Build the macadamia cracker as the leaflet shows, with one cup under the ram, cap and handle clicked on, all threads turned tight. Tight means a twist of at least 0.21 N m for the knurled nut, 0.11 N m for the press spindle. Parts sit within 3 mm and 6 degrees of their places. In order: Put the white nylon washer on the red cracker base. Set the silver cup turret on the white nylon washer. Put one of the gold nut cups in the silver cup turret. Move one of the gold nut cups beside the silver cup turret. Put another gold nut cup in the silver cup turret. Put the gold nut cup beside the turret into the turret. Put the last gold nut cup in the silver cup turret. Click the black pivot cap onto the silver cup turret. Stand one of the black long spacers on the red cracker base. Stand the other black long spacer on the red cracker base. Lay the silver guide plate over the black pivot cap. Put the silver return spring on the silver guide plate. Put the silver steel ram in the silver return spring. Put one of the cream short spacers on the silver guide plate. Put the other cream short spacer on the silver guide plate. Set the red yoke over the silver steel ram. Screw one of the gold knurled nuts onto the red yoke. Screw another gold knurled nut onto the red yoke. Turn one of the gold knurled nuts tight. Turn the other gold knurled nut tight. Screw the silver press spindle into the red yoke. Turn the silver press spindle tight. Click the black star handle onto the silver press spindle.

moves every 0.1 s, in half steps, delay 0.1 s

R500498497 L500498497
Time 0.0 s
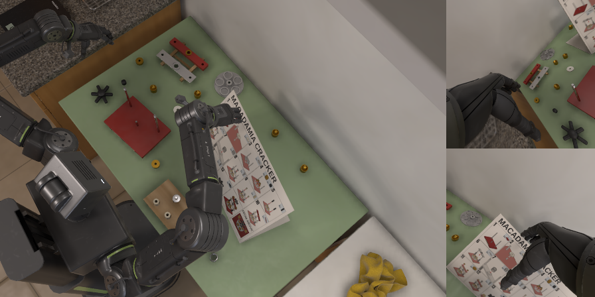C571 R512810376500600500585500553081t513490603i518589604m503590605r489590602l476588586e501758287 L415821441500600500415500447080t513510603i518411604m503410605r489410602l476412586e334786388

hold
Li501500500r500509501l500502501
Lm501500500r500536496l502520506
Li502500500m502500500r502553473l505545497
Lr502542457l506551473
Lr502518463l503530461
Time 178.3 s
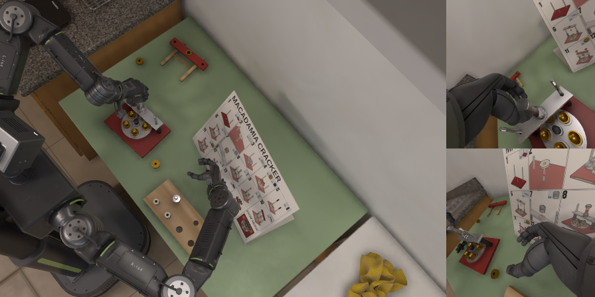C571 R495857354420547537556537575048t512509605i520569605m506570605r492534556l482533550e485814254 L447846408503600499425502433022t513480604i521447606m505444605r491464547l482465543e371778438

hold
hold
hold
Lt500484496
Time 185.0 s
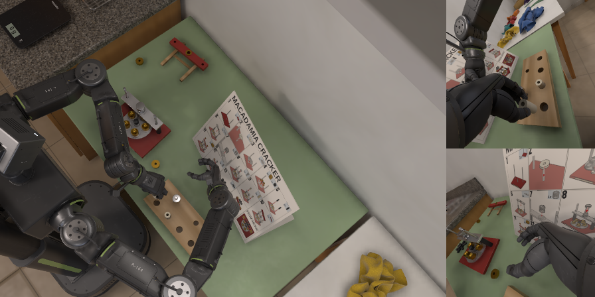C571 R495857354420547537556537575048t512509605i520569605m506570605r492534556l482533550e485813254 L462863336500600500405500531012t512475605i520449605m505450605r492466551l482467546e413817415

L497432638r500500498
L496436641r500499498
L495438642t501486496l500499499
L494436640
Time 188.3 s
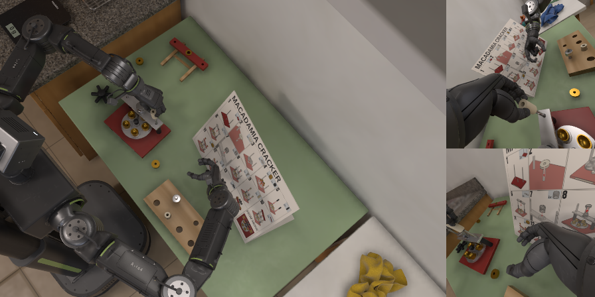C571 R495857354420547537556537575048t512509605i520569605m506570605r492534556l482533550e485813254 L460841396501600496405503531013t511475605i520450606m506450606r491464547l482464543e375810445

hold
hold
hold
hold
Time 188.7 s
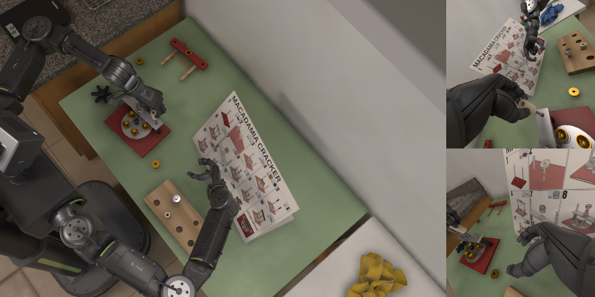C571 R495857354420547537556537575048t512509605i520569605m506570605r492534556l482533550e485813254 L460843396502600495405503531012t512475604i520450606m505450605r491464547l482464543e374811445

L497510500
L497520500t501489497i499507498
L497538500
L497550500t502488497
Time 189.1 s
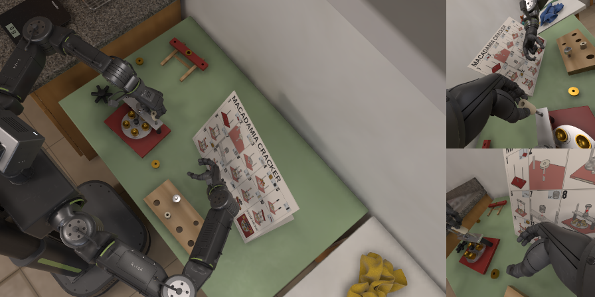C571 R495857354420547537556537575048t512509605i520569605m506570605r492534556l482533550e485813254 L460845396502600495405503531012t512475604i520450606m505450605r491464547l482464543e374812445

L497556500m500504498
L497552500i499507497m500505498
L496540501t502488496i499508497
L496528501t502487496e502506499
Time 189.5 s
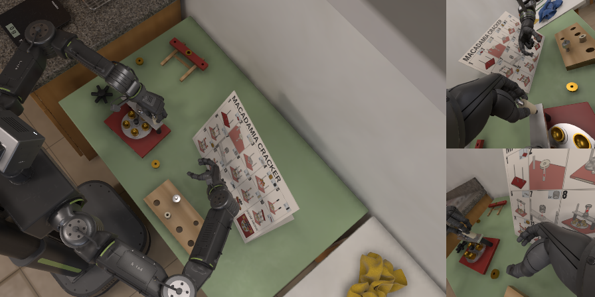C571 R495857354420547537556537575048t512509605i520569605m506570605r492534556l482533550e485813254 L460854396501600495405503531012t512474605i520450605m505450605r491464547l482464543e374817445

Lm500506498
L497506500i498508497
hold
hold
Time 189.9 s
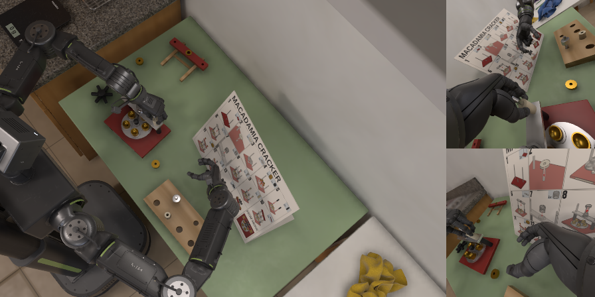C571 R495857354420547537556537575048t512509605i520569605m506570605r492534556l482533550e484814253 L460856396501600495405503531011t512474604i521450605m505450605r491464547l482464543e374817445

L497498500t501490497i498506498m500505498
L497496500t500497499i499502499m500502499
L497494500t500501500i500499500m500499500
L497490502t500501500
L504478515500496500500t500501500i500499500m500498500
L510470533501488502500t500502500i500498500m500497500
L524484565504474502500t500505500i500493500m500493500r500501501l500501501
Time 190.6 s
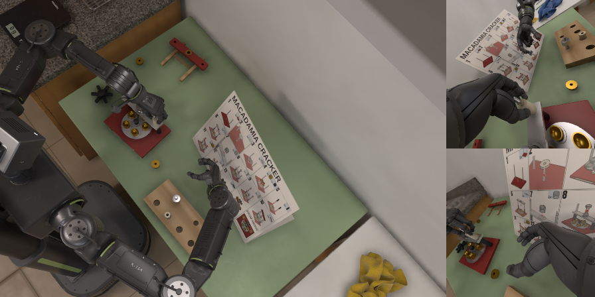C571 R495857354420547537556537575048t512509605i520569605m506570605r492534556l482533550e484814254 L460855396502600495405503531015t512476604i521448606m505449605r491464547l482464543e374817445

L537506595504464502500t501510500i500488499m500488500r500500503l501502502
L544522615504456502500t501514500i499485500m500485500r500501504l501503503
L548528622504452502500t501516500i499484500m500484500l501501504
L546528623506452501500t500510500r501502504
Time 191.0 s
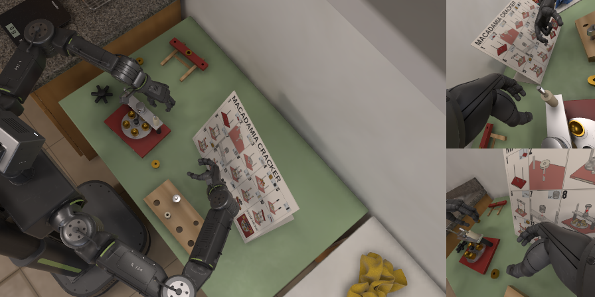C571 R495857354420547537556537575048t512509605i520569605m506570605r492534556l482533550e484814254 L466854409501600496401501515037t512486605i521436605m505436606r491464550l482467545e374816445

L545528619506454501500m501494500r500501504l500500502e521504491
L537526605506460501500r500501503l500501502
L531522587504468499500l500500501
L520522560504476499500r500500501l500500502
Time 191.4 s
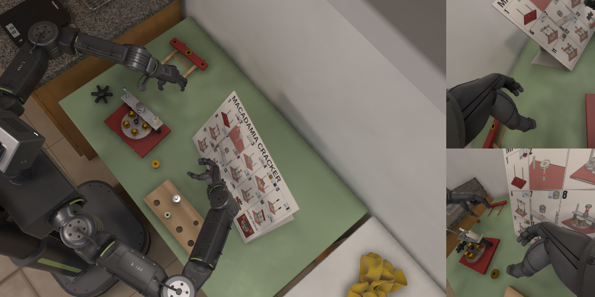C571 R495857354420547537556537575048t512509605i520569605m506570605r492534556l482533550e484814254 L473859428500600498401500489057t512496605i520425605m505425606r492466554l482467548e377817444

L512520536
hold
hold
L497502502
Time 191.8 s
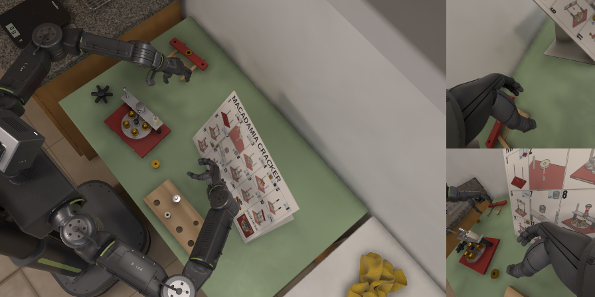C571 R495857354420547537556537575048t512509605i520569605m506570605r492534556l482533550e484813254 L476862436500600500402500479058t512496605i520425605m506425606r492466555l482467550e379818443

hold
hold
hold
R497494500 L497494500
R497482500e502484503 L497482500e502482499
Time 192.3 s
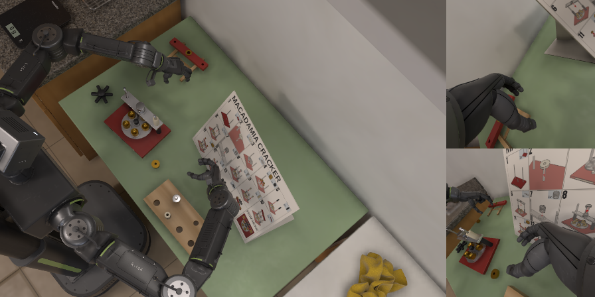C571 R495857354420547537556537575048t512509605i520569605m506570605r492534556l482533550e484813254 L476863437500600500402500479058t512496605i520425605m506425606r492466555l482467550e379818443

R497466500e502466503 L497464500e502466499
R497448500e504446505 L497446500e502446499
R497432500e502438503 L497434500e502438499
R497424500e502436503 L497428500e503434500
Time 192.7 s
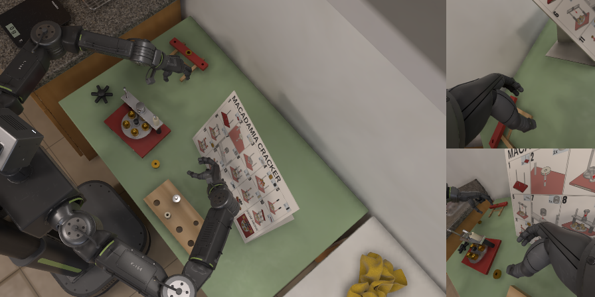C571 R495853354420547537556537575048t512509605i520569605m506570605r492534556l482533550e484809253 L476858437500600500402500479058t512496605i520425605m506425606r492466555l482467550e379814443

R497434500e502444503 L497436500e502442499
R497442500e502448503 L497442500e502446499
R496444501e502446503 L497444500e502448499
R497444500e504442505 L497444500e502446499
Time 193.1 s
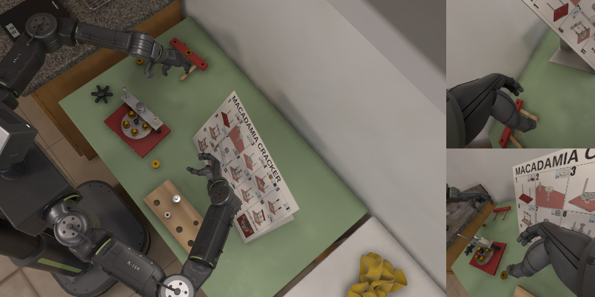C571 R495842354420547537556537575048t512509605i520569605m506570605r492534556l482533550e484800253 L476848437500600500402500479058t512496605i520425605m506425606r492466555l482467550e379804443

R496452501e505442506 L497452500e502448499
R497468500e505458506 L497468500e502462499
L497484500
hold
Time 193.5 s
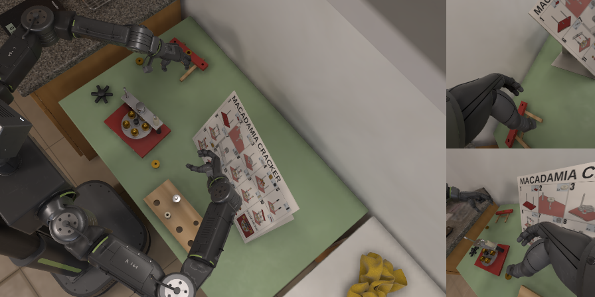C571 R494834354420547537556537575048t512509605i520569605m506570605r492534556l482533550e484791254 L476840437500600500402500479058t512496605i520425605m506425606r492466555l482467550e379795443

hold
hold
hold
B504505500
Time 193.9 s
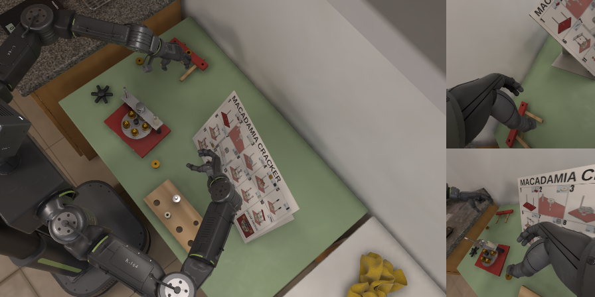C571 R495834354420547537556537575048t512509605i520569605m506570605r492534556l482533550e484790254 L476839437500600500402500479058t512496605i520425605m506425606r492466555l482467550e379794443

B512515500
R496498505 B519526499
B521528499
L494502509 B516522500
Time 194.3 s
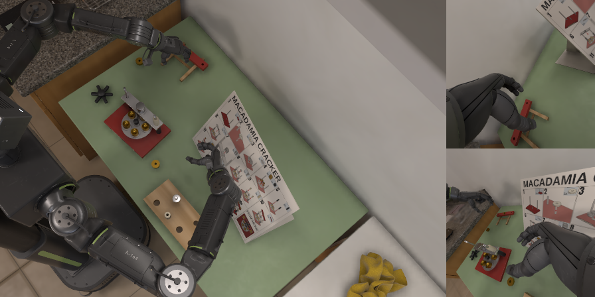C571 R494834362420546537556537574048t512509605i520569605m506570605r492534556l482533550e484790261 L476839445500600501402500479058t512496605i520425605m506425606r492466555l482467550e378795450

hold
hold
R500496480503500500500
hold
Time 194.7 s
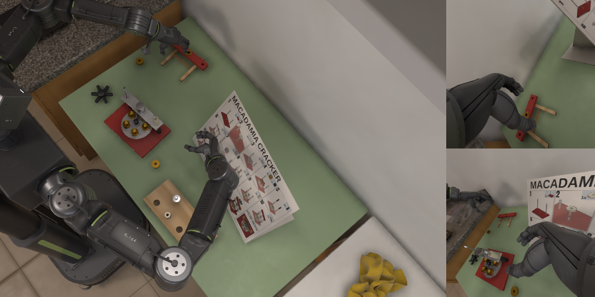C571 R493833367420547537556537575048t512509605i520569605m506570605r492534556l482533550e483790267 L475839450500600500402500479058t512496605i520425605m506425606r492466555l482467550e377794457

hold
hold
hold
hold
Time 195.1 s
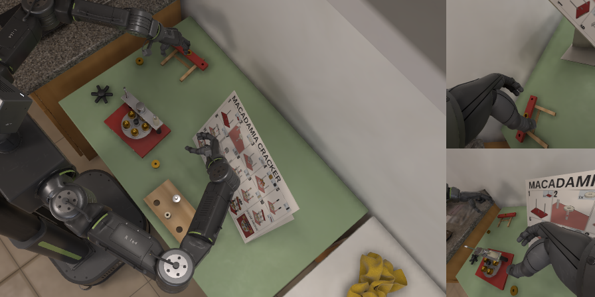C571 R493834368420546537556537575048t512509605i520569605m506570605r492534556l482533550e483790267 L475840451500600500402500479058t512496605i520425605m506425606r492466555l482467550e377795457

hold
hold
hold
hold
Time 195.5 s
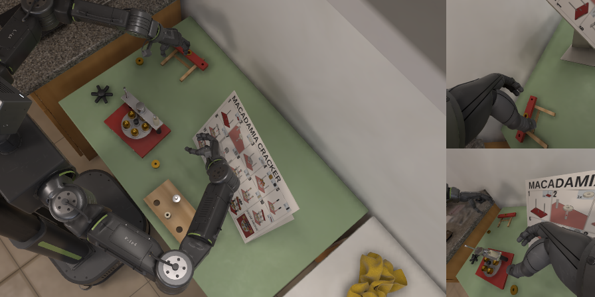C571 R493834367420546537556537575048t512509605i520569605m506570605r492534556l482533550e483790267 L475839450500600501402500479058t512496605i520425605m506425606r492466555l482467550e377794457

hold
R490506487504496489500 L501514524500488500500
R485516477509490478500 L506528551500478500500
R478526464513484468500 L510546576500466500500
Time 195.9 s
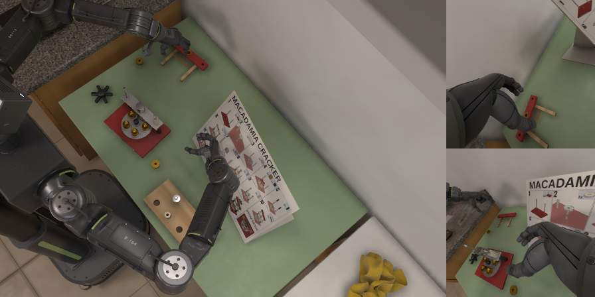C571 R493834367420548537556534576048t512509605i520569605m506570605r492534556l482533550e483790267 L475840452500600500403500476058t512496605i520425605m506425606r492466555l482467550e377795457

R476530458515480461500 L511550587500462500500
R473532455517478459500 L508546580500464500500
R475532454516476458500 L504534568502468499500
R472532453514474459500 L501526544502476499500
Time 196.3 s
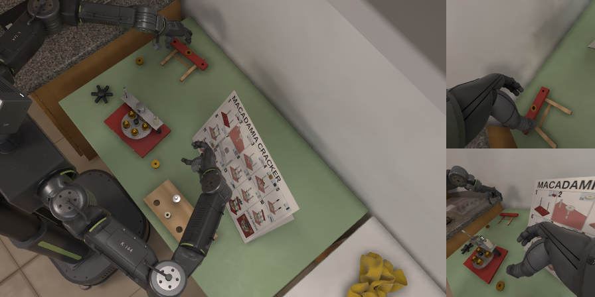C571 R490840360428561534553516584048t512509605i520569605m506570605r492534556l482533550e479791261 L477848465499600499409499458058t512496605i520425605m506425606r492466555l482467550e380798455

R472532453513472460500 L499520526502484499500
R472532453511470462500 L498514511
R472532453511470462500
R474532452511470462500
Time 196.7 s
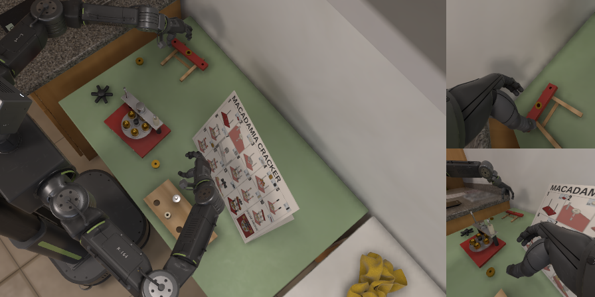C571 R486846352439574528541499591048t512509605i520569605m506570605r492534556l482533550e473792255 L478851469500600500414500450058t512496605i520425605m506425606r492466555l482467550e382800454

R471532452509468463500
R472530451507466462500
R471530452505466464500
R472530451505466464500
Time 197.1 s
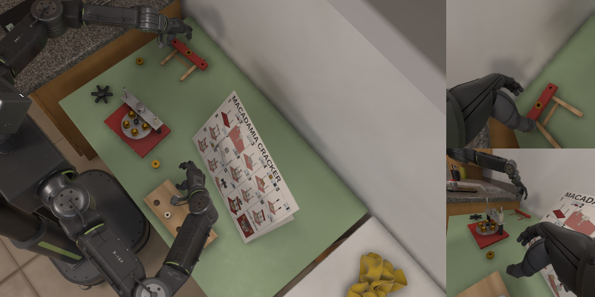C571 R482851344451584523522487597048t512509605i520569605m506570605r492534556l482533550e469792250 L478851469500600500414500450058t512496605i520425605m506425606r492466555l482467550e382800454

R472530453503464465500
R472530453502464466500
R473528455499462466500e474506482
R473528455497462467500e478506484
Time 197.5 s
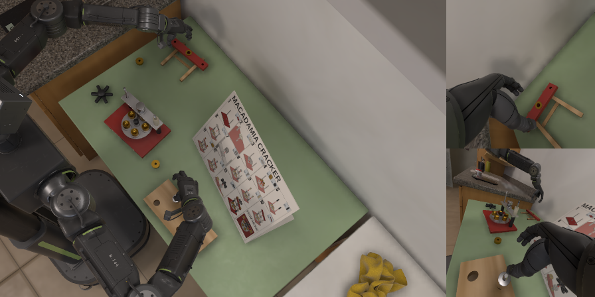C571 R479857336465592516500482598048t512509605i520569605m506570605r492534556l482533550e464792247 L478851469500600500414500450058t512496605i520425605m506425606r492466555l482467550e382800454

R475528457497462467500
R475528457496462468500
R475528457494462469500
R475526457493460470500
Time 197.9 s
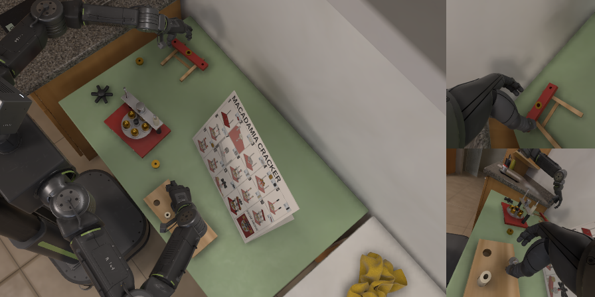C571 R475862328480598509476486596048t512509605i520569605m506570605r492534556l482533550e460793244 L478851469500600500414500450058t512496605i520425605m506425606r492466555l482467550e382800454

R476526458491462472500
R478522464492466476500
R483520471491472479500
R487518480493480485500
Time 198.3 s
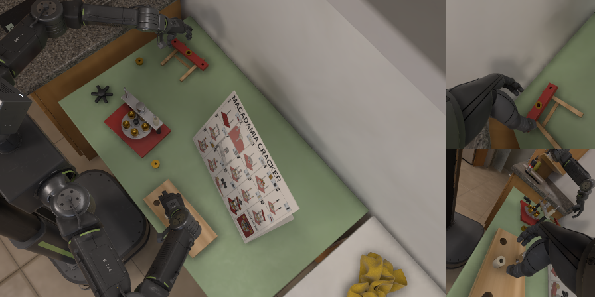C571 R472866322494600503455495589048t512509605i520569605m506570605r492534556l482533550e457792242 L478851469500600500414500450058t512496605i520425605m506425606r492466555l482467550e382800454

R490518487496486491500
hold
R496508498499496498500
R497502500
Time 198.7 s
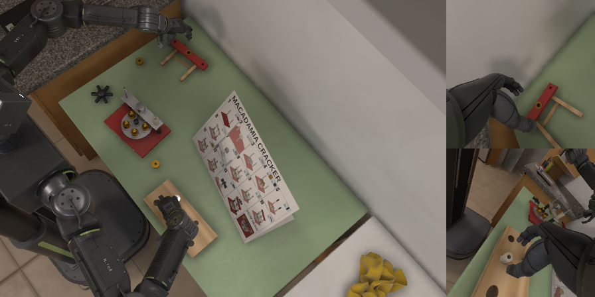C571 R472869319499600500448500585048t512509605i520569605m506570605r492534556l482533550e457792242 L478851469500600500414500450058t512496605i520425605m506425606r492466555l482467550e382800454

hold
hold
R497508500t500502500i500497501m500497500
R497520500t500504500i500495501m500495500
R497530500i500495500m500495500
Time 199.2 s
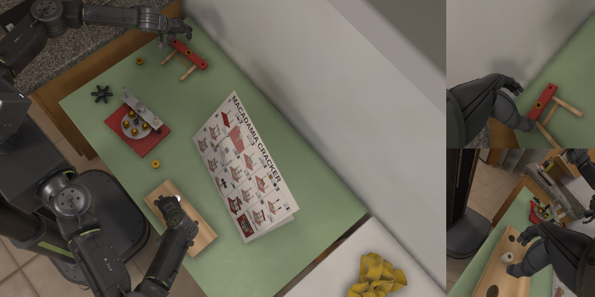C571 R472870319500600500447500585047t512509605i520569605m506569605r492534556l482533550e457792242 L478851469500600500414500450058t512496605i520425605m506425606r492466555l482467550e382800454

R497534500t500504500i500494500m500495500
R497532500500500497500t500504500i500493500m500495500
R497528500t500504500i500494500m500495500
R497518500t500505500i500493500m500495500
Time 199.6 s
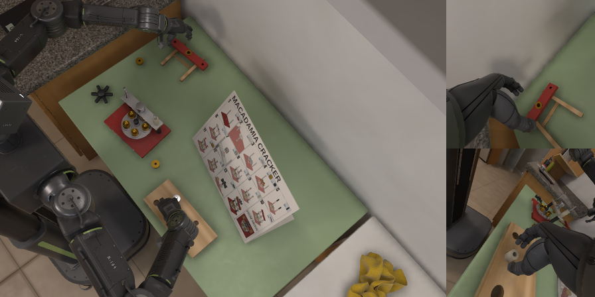C571 R472875319500600500448500585035t512514605i520561606m506563605r492534556l482533550e460792244 L478851469500600500414500450058t512496605i520425605m506425606r492466555l482467550e382800454

R497512500t500505500i500493500m500495500
Rt500506500i500493500m500495500
Rt500506500i500493500m500495500
Rt500506500i500493500m500495500
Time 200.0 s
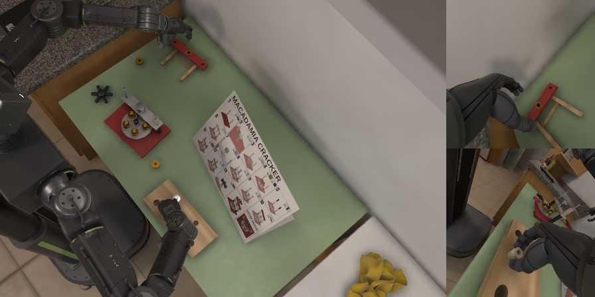C571 R471878319500600500447500585022t513520605i520552606m506556605r492534556l482533550e461792245 L478851469500600500414500450058t512496605i520425605m506425606r492466555l482467550e382800454

Rt500506500i500493500m500495500
Rt500501499i499498499m500494500
Rm500496499
Rt501509498i498492498m499498499r500500499
